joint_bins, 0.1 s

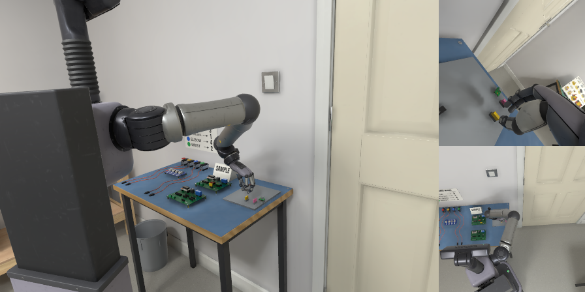R joints 100 52 49 96 79 91 -21, 434 -323 59, 0 0 -100, -41 -91 0, 15, tips 12 26 104, 20 53 105, 5 53 106, -8 34 55. Torso joints 747. Base. Camera -525 -531 495, 92 29 -25, 28 -96 -7

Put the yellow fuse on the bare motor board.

125 126 127 125 127 125 129 46 128 128 128 128 128 128 128 128 128 128 128 128 128 128 128 128
